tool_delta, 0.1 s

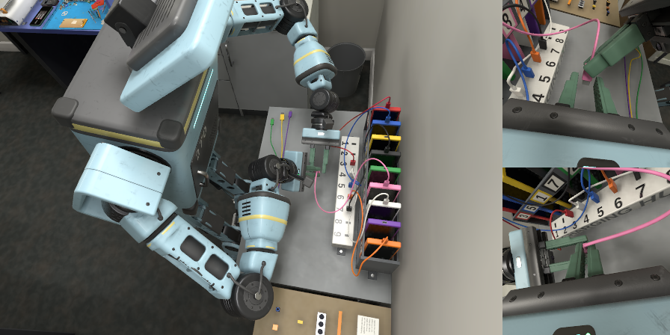R 49 915 469, 64 71 29, -17 50 -85, 6. L 58 934 488, -17 50 -85, -98 0 20, 26. Base. Camera 1025, -14 87 48, 99 16 0

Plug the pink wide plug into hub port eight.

R500500500500500500494 L499501488 B500500500
